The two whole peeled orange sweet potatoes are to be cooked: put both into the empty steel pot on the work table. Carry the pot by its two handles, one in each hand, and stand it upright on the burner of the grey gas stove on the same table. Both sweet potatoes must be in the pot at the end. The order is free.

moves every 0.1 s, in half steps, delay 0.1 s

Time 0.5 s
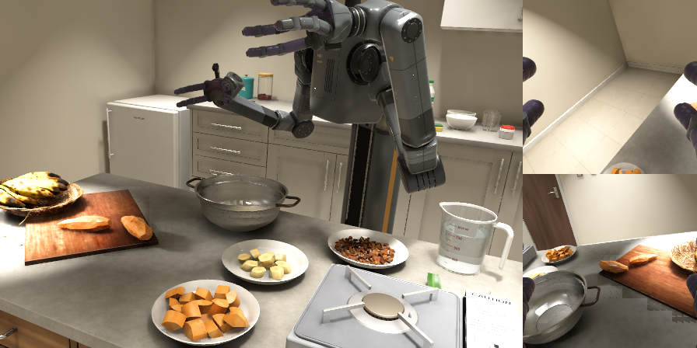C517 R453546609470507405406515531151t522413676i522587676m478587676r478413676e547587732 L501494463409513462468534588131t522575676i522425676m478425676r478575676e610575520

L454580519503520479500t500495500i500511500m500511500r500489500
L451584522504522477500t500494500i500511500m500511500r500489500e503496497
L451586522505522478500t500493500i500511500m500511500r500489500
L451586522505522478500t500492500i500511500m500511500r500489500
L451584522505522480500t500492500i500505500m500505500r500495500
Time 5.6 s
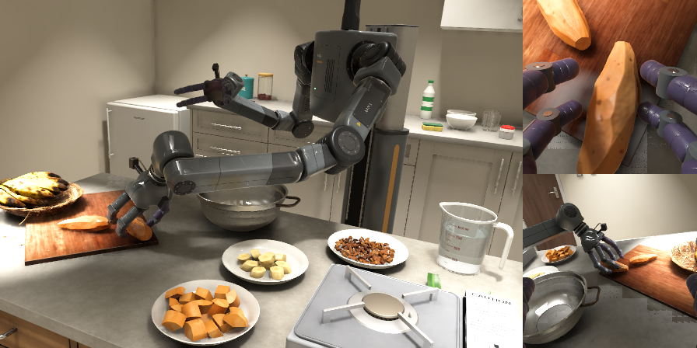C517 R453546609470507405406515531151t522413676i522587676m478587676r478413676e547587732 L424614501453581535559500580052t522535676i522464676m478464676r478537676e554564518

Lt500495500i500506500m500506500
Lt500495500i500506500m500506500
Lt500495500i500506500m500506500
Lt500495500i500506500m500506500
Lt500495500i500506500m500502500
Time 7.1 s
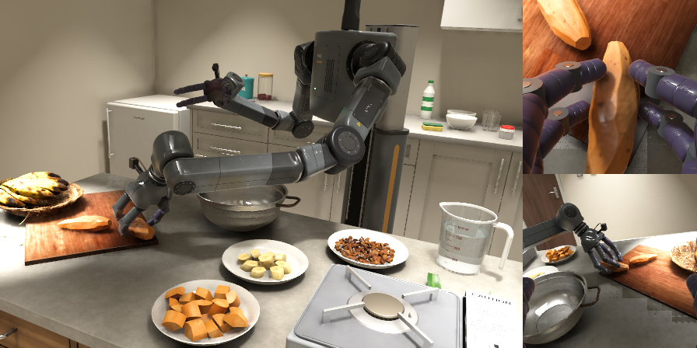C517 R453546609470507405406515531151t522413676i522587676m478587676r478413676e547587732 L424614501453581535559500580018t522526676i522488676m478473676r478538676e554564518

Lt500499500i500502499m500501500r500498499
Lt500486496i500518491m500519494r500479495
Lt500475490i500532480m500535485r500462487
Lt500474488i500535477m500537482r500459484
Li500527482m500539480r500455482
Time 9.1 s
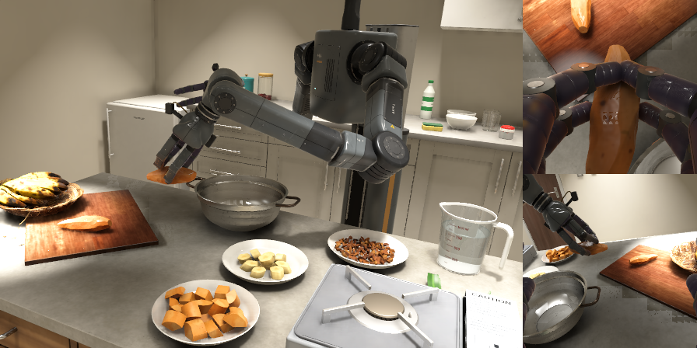C517 R453546609470507405406515531151t522413676i522587676m478587676r478413676e547587732 L447581510445583510517499599000t523515672i522502670m478478674r478536676e579565509

L598502544501464494500e588494494
L598506544501464494500e582492498
L597506544501466494500e575490503
L593508542501466494500e569490507
L582510537501470494500e558492508
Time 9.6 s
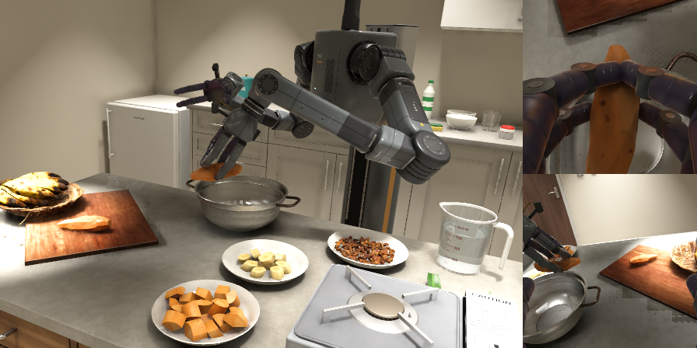C517 R453546609470507405406515531151t522413676i522587676m478587676r478413676e547587732 L474581522448585492483499599000t523515672i522502670m478478674r478536676e604563508

L570510529500474496500m500540480e544496509
L552508521500480496500e531500510
L535504514502486496500
L519502506502492496500
hold
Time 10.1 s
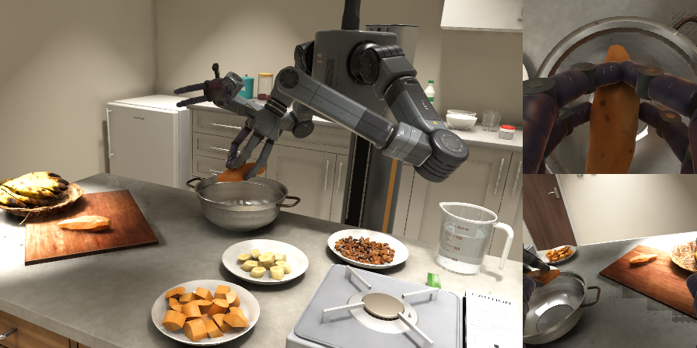C517 R453546609470507405406515531151t522413676i522587676m478587676r478413676e547587732 L490583528452586482464499593000t523515672i522502670m478478674r478536676e617562511

hold
hold
L502516501
L502532501
L501546498
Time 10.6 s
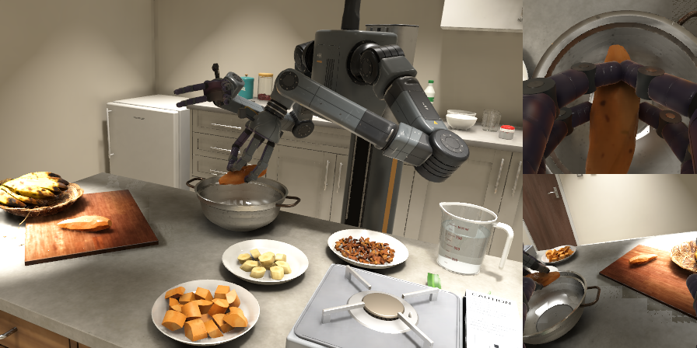C517 R453546609470507405406515531151t522413676i522587676m478587676r478413676e547587732 L490586528454587482463500593000t523515672i522502670m478478674r478536676e617562511

L499556497e520510514
L501566498e522512519
L503570499e522510519
L503568499e519506515
L501562498e514508513
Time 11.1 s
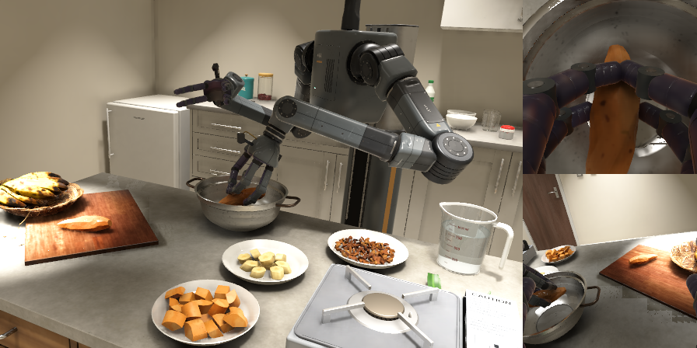C517 R453546609470507405406515531151t522413676i522587676m478587676r478413676e547587732 L490604528454587482463500593000t523515672i522502670m478478674r478536676e622564515

L500550500e510506511
L502540501e509504509
L502528501e506504507
L501516498i500527481m500539480r500455481
L501512498t499490495i500513491m500527488r500465488
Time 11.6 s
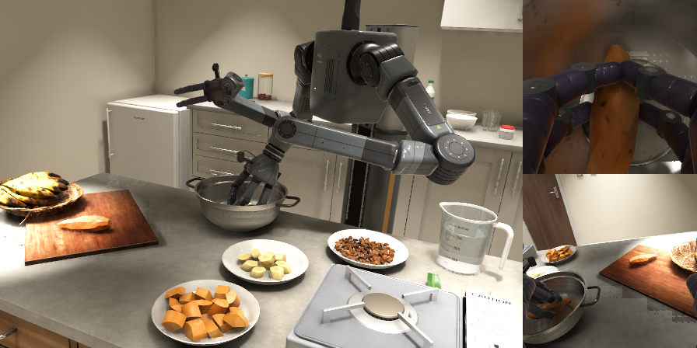C517 R453546609470507405406515531151t522413676i522587676m478587676r478413676e547587732 L490615528453586482463500593000t523515672i522502670m478478674r478536676e625566518

Lt499510501i500482503m500502498r500486497
Lt499524503i500462506m500484502r500502500
Lt500524504i500456507m500482502r500505500
Li500457505m500483502r500507501
Li500483501m500491500
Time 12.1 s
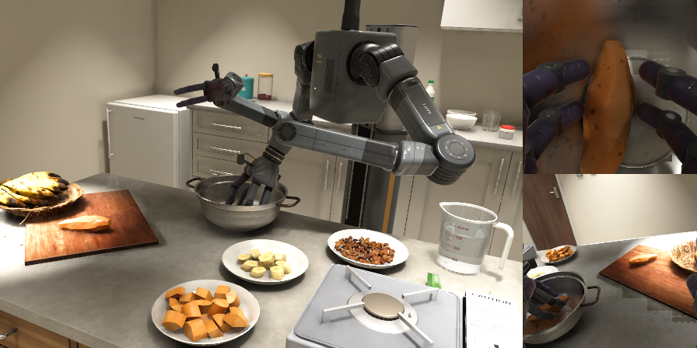C517 R453547609470507405406515531151t522413676i522587676m478587676r478413676e547587732 L490616527453586482463500593051t522537676i522467675m478463676r478538676e625566518

Li500497500m500498500r500502500
Li500505500m500501500
Lm500502500r500499500
hold
hold
L499474502
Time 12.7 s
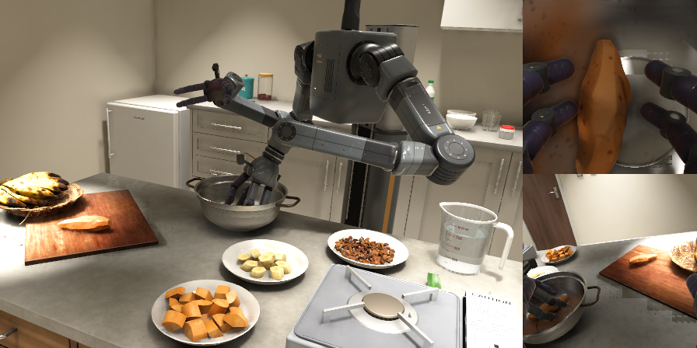C517 R453546609470507405406515531151t522413676i522587676m478587676r478413676e547587732 L490616527453587482463500593062t522540676i522459676m478459676r478541676e625566518

L499446502
L500424500e488490483
L496410500e478492481
L482406496500504500500e461494476
L463412490500506500500t500504500i500496500m500496500r500504500e441502475
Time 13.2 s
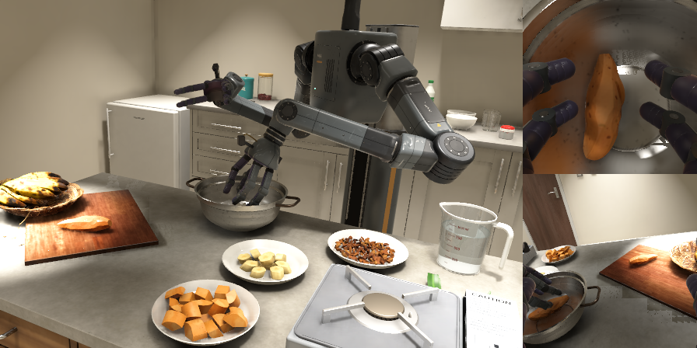C517 R453546609470507405406515531151t522413676i522587676m478587676r478413676e547587732 L490600528453586482463500593061t522540676i522459676m478459676r478540676e622564515

L436440482499510502500t500513500i500488500m500488500r500512500e423520487
L413470478498516504500e416522493
L401488475500518504500e414518496
L396494473500518504500e415514499
L396496473499520506500e415512503
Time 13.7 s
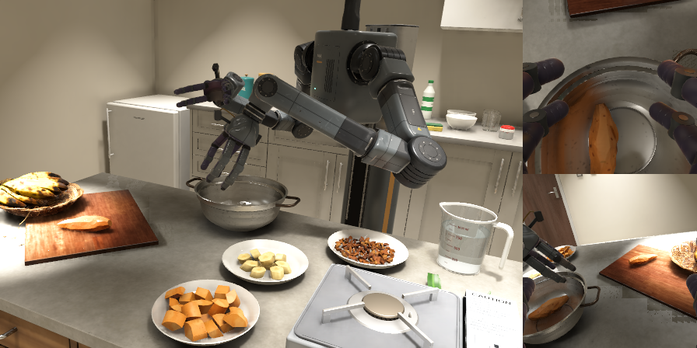C517 R453546609470507405406515531151t522413676i522587676m478587676r478413676e547587732 L471586523450586487474500597084t522552676i522449676m478448676r478551676e601568511

L395496475499520506500e418508507
L395498475499518506500e416504510
L396498473499518506500e418500511
L398502474499518506500e419496514
L396504473499516506500e417492518
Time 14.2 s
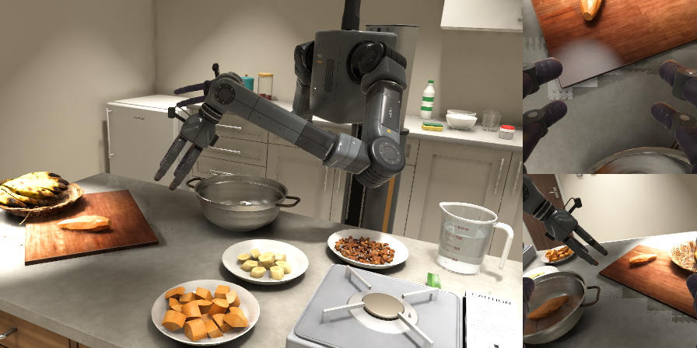C517 R453547609469507405406515531151t522413676i522587676m478587676r478413676e547587732 L442585516446584497493499600086t522553676i522448676m478448676r478552676e576569513

L396510473499514506500e418488522
L398516474499512506500e419484525
L401524475498510505500e420480526
L405528477498510505500e421474528
L417530480e430472528
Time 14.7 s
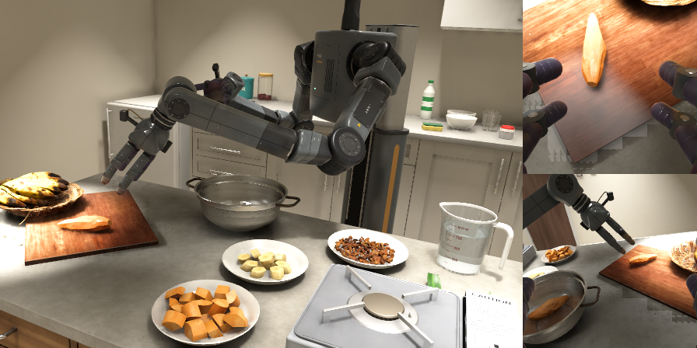C517 R453547609469507405406515531151t522413676i522587676m478587676r478413676e547587732 L413588509443582504506499600086t522553676i522448676m478448676r478552676e552564519

L431526482498504504500e443472525
L451522487
L467516490498502504500
L483512494
hold
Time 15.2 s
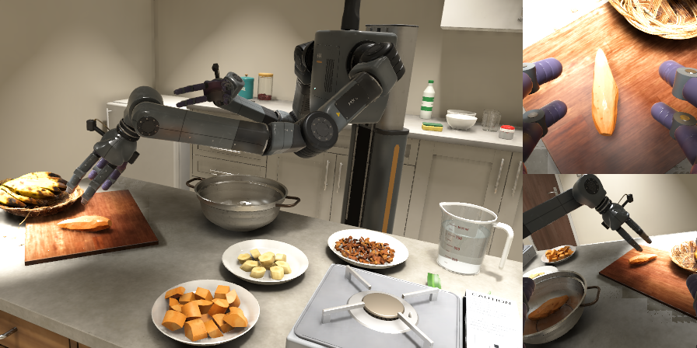C517 R453547609470507405406515531151t522413676i522587676m478587676r478413676e547587732 L396593505442581507512500599086t522553676i522448676m478448676r478552676e536556525

hold
hold
L496514498500496500500t500493500i500508500m500507500r500493500
L491528496500494500500t500497500i500504500m500504500r500496500
L488538497500492500500t500486499i500520498m500520498r500480498
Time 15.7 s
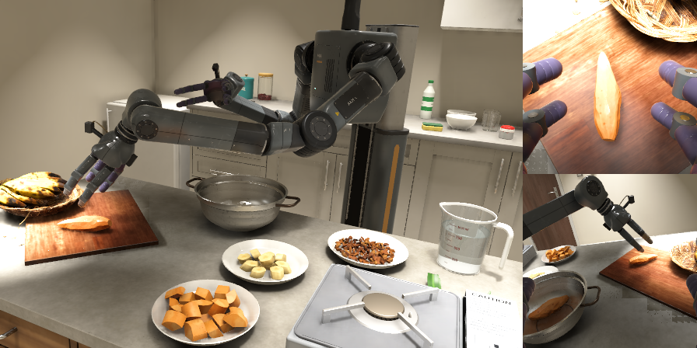C517 R453546609470507405406515531151t522413676i522587676m478587676r478413676e547587732 L395595505441581506511500599084t522552676i522449676m478448676r478551676e536556525

L487544494500490500500t500495500i500505500m500505500r500495500
L486550496500492500500t500495500i500504500m500504500r500496500
L486548498500494500500
L489542500
L492534499
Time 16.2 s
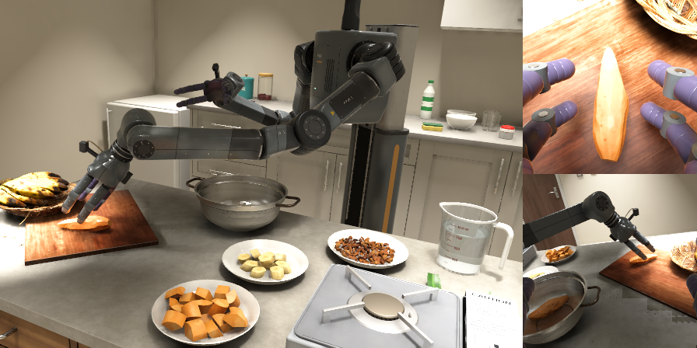C517 R453546609470507405406515531151t522413676i522587676m478587676r478413676e547587732 L391608503442581503504499600064t522542676i522459676m478459676r478541676e532555529

L496524500
L498514499
L500508500
hold
hold
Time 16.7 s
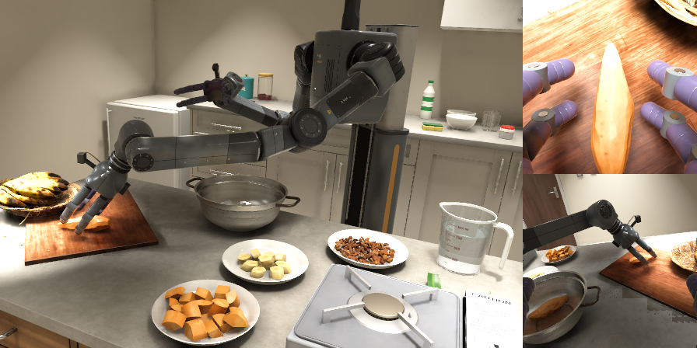C517 R453546609470507405406515531151t522413676i522587676m478587676r478413676e547587732 L390614503441581502503500600064t522542676i522459676m478459676r478541676e531555530

Lt500496500i500504500m500504500r500496500
Lt500495500i500505500m500505500r500495500
Lt500495500r500495500
Lt500495500i500505500m500505500r500495500
Lt500495500i500505500m500505500r500495500
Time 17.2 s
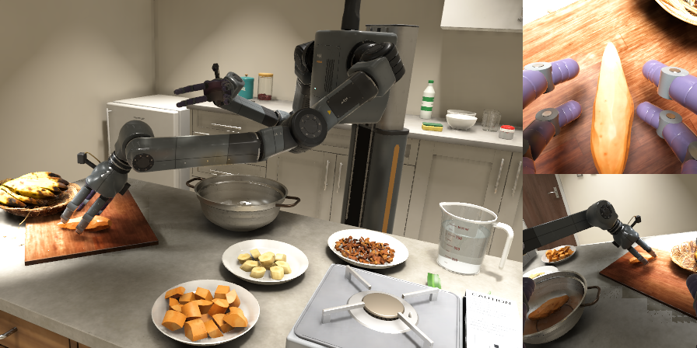C517 R453546609470507405406515531151t522413676i522587676m478587676r478413676e547587732 L390614503441581502503500600055t522537676i522463676m478463676r478536676e531555530

Lt500495500i500505500m500505500r500495500
Lt500495500i500505500m500505500r500495500
Lt500495500i500505500m500505500r500495500
Lt500495500i500505500m500505500r500501500
Lt500495500i500504500m500505500r500502500
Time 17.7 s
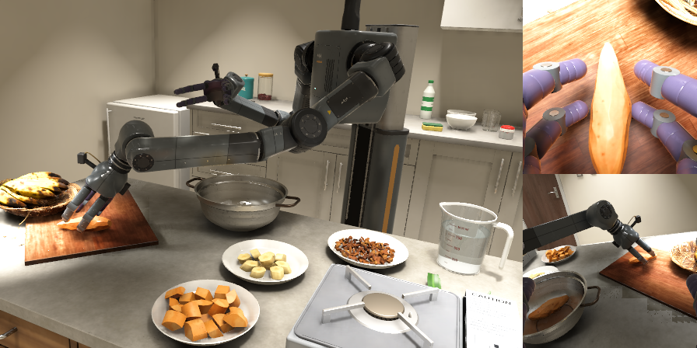C517 R453546609470507405406515531151t522413676i522587676m478587676r478413676e547587732 L390614503441581502503500600039t522529676i522471676m478470676r478530676e531555530

Lt500495500i500504500m500505500
Lt500495500i500504500m500505500
Lt500495500i500504500m500499500
Lt500495500i500504500
Lt500495500i500504500m500498500
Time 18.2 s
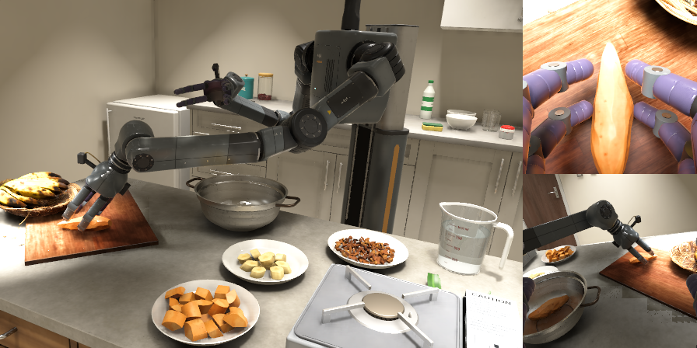C517 R453546609470507405406515531151t522413676i522587676m478587676r478413676e547587732 L390614503441581502503500600026t522521676i522476676m478474676r478533676e531555530

Lt500495500i500504500
Lt500495500i500504500
Lt500495500i500504500
Lt500495500i500504500
Lt500495500i500504500
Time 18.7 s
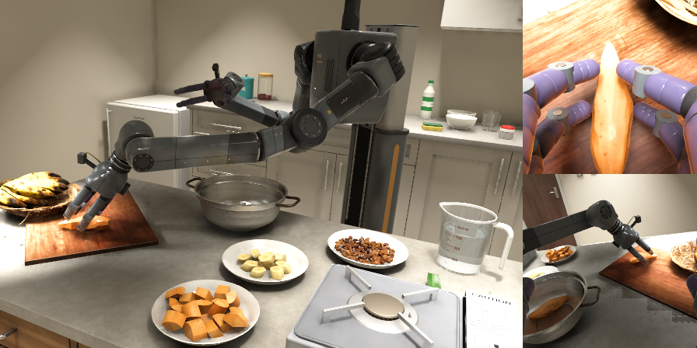C517 R453546609470507405406515531151t522413676i522587676m478587676r478413676e547587732 L390614503441581502503500600012t522513676i522482676m478473676r478533676e531555530

Lt500495500i500504500
Lt500495500i500504500
Lt500496500i500504500
Li500505500
Li500505500
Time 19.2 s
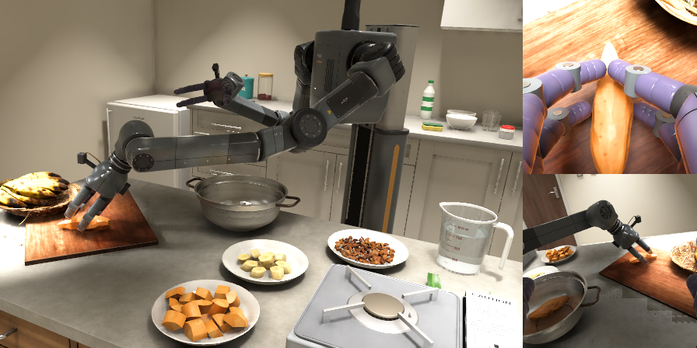C517 R453546609470507405406515531151t522413676i522587676m478587676r478413676e547587732 L390614503441581502503500600000t522506676i522488676m478473676r478533676e531555530

Li500505500
Li500503500m500501500r500499500
Lt500496499i500505498m500506499r500494499
Lt500499500i500504500m500504500r500496500
Li500504499m500505500r500499500
Lt500496498i500506498m500504499r500496499
Li500506497r500495499
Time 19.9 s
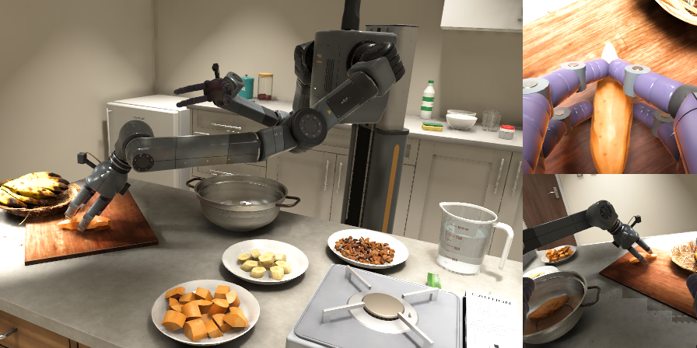C517 R453546609470507405406515531151t522413676i522587676m478587676r478413676e547587732 L390614503441581502503500600000t522507677i522491677m478475676r478532676e531555530

Lm500504498
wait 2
Lr500495499
Lt500497498
Li500505498
hold
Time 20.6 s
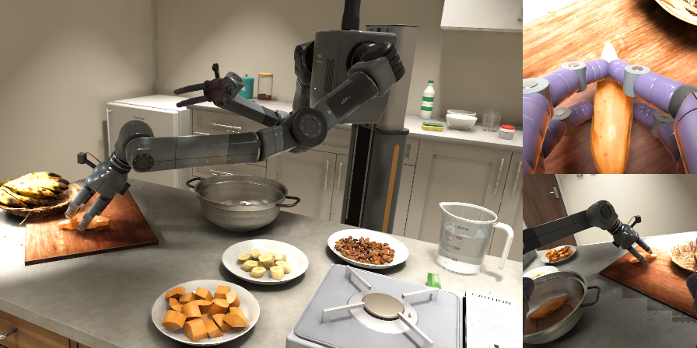C517 R453546609470507405406515531151t522413676i522587676m478587676r478413676e547587732 L390614503441581502503500600000t522507676i522491676m478475676r478531676e531555530

hold
Li500504498
hold
Lt500497499
hold
Li500504498
hold
Lt500498498
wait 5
Li500503499
Lt500501500i500500499m500504499r500494499
Lt500507500i500494500m500505500r500491499
Lt500512500i500489500m500506500r500488499
Lt500511501i500489501m500507500r500488500
Li500493501m500509499r500487499
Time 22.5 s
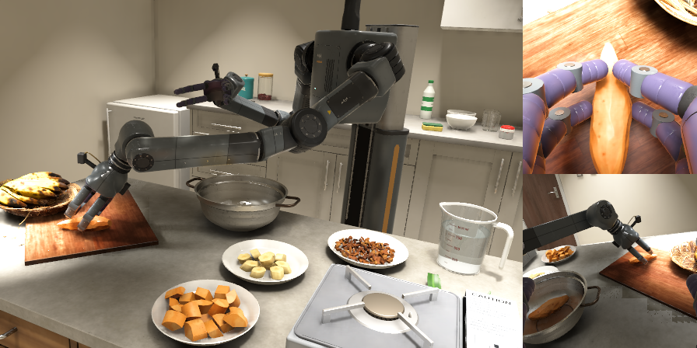C517 R453546609470507405406515531151t522413676i522587676m478587676r478413676e547587732 L390614503441581502503500600007t522513675i522487675m478474677r478529677e531555530

Lt500500501i500501500m500505498r500494498
Lt500496500i500504500m500504498r500497498
Lt500495500i500505500
Lt500495500i500504500m500503499r500497499
Lt500495500i500505500r500497499
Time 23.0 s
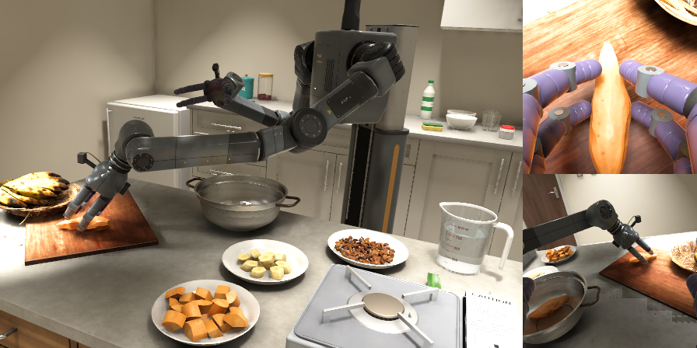C517 R453546609470507405406515531151t522413676i522587676m478587676r478413676e547587732 L390614503441581502503500600013t522516676i522484676m478474677r478529677e531555530

Lt500495500i500505500m500502499
Lt500494500i500505500
Lt500495500i500505500r500497499
Lt500498500i500503500
Lt500495497i500509496m500512497r500488497
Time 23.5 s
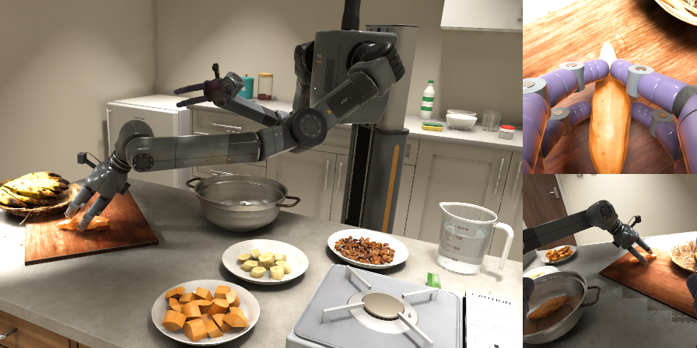C517 R453546609470507405406515531151t522413676i522587676m478587676r478413676e547587732 L390614503441581502503500600000t522508676i522490676m478473676r478529677e531555530

Lt500485491i500523487m500527490r500473490
Lt500478487i500532480m500537484r500463484
Lt500485492i500522487m500527489r500472489
Lt500493496i500512494m500518494r500482495
Lt500500499i500503498m500508497r500492498
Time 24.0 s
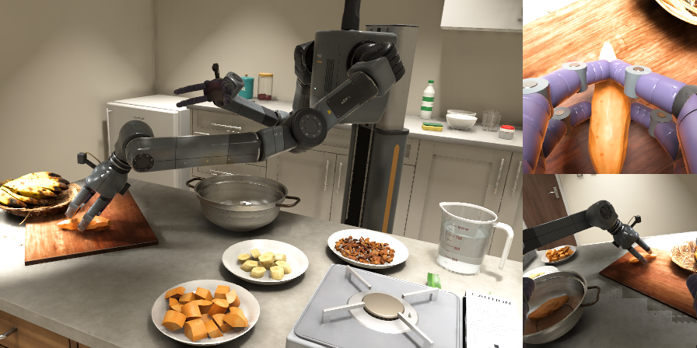C517 R453546609470507405406515531151t522413676i522587676m478587676r478413676e547587732 L390614503441581502503500600000t522506674i522493675m478475676r478527676e531555530

Lt500502500i500499500m500505499r500495499
hold
hold
Lt500497499i500504498m500510497r500490498
Lt500486492i500521488m500528489r500473490
